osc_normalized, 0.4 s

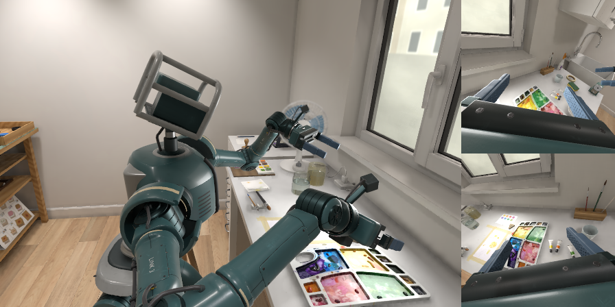R 505 -243 309, 70 50 -50, 58 -82 0, 110. L 514 134 358, 78 -57 -27, -58 -81 2, 110. Base. Camera 222 -799 675, -3 94 -34, 100 4 2

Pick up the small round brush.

[0.000, 0.000, 0.000, 0.000, 0.000, 0.000, -1.00, -0.016, 0.167, -0.397, -0.031, 0.493, 0.127, -1.00, 0.000, 0.000, 0.000]
